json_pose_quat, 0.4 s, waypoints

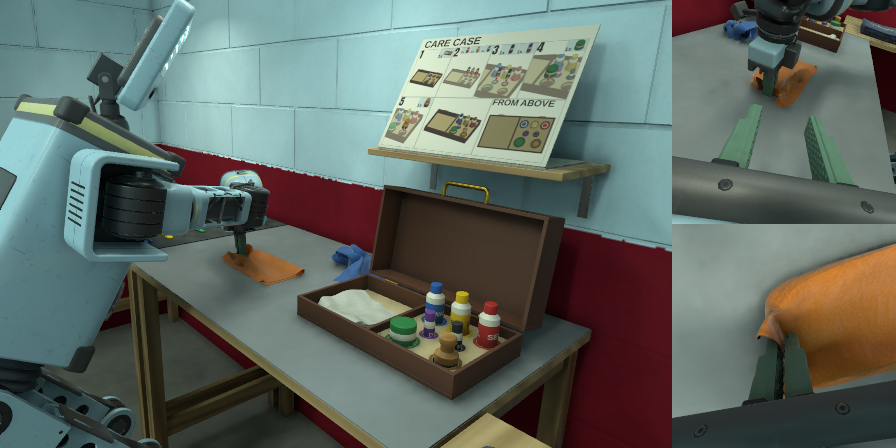R 520 115 14, 0 -14 -99, -4 -99 14, 4. L 442 319 123, 25 -94 -25, -97 -26 -1, 41. Base. Camera -246 -1086 477, 67 70 -25, 72 -69 3
{"right": {"position": [0.520, 0.115, 0.014], "rotation": [0.069, 0.997, -0.018, 0.000], "gripper": 0.004}, "left": {"position": [0.442, 0.319, 0.123], "rotation": [0.371, 0.624, -0.483, 0.489], "gripper": 0.041}, "base": [0.000, 0.000, 0.000]}

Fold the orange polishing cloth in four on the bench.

{"right": {"position": [0.519, 0.111, 0.030], "rotation": [0.069, 0.997, -0.017, -0.002], "gripper": 0.000}}
